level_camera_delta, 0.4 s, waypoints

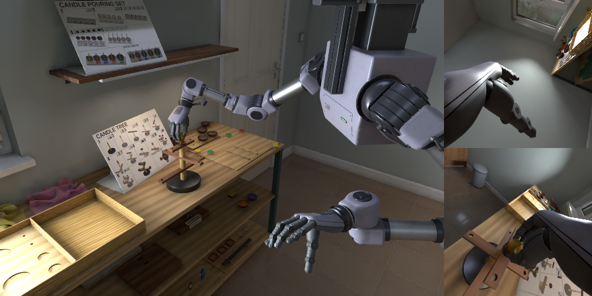R -178 603 1336, 0 100 0, -51 0 -86, 24, tips 14 27 124, 22 67 125, 5 66 124, -11 40 62, -27 38 56. L 163 542 552, -53 61 -59, 78 62 -5, 96, tips 15 12 123, 26 -105 124, 5 -106 125, -16 -106 122, -40 -102 103. Base. Camera 851, 1 44 90, 100 -1 0

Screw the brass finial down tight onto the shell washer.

R500500499500572500485t502507499i500495500m500498500r500501496l500500497 L500500500t500500500i500500500m500500500 B500500500
